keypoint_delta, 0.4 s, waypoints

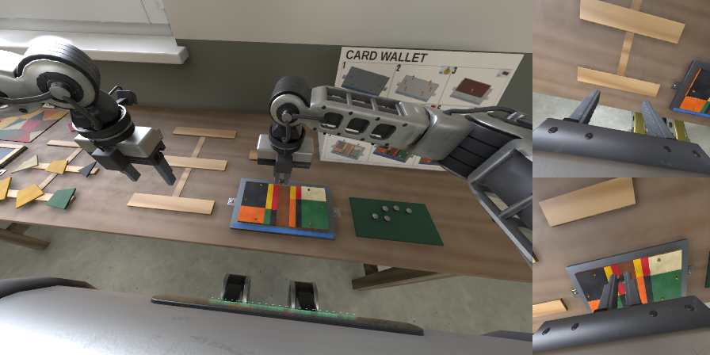R 39 367 264, 0 100 -1, 99 0 -11, 13. L -248 311 227, -1 100 0, 99 1 -12, 72. Base. Head 5 54. Camera 433, 0 81 59, 100 0 0

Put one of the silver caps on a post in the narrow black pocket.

R449514509510499501485500504 L500500500 B500500500 E499500
